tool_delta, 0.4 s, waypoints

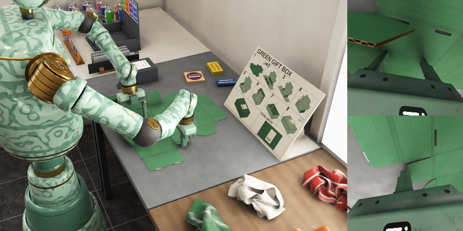R 33 1062 1280, -2 100 7, -41 -8 91, 0. L -172 1066 1452, 11 96 -25, 91 0 41, 86. Base. Camera 1903, 0 59 81, 100 1 0

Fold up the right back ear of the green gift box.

R499517474465500500500 L503500510501500500500 B500500500
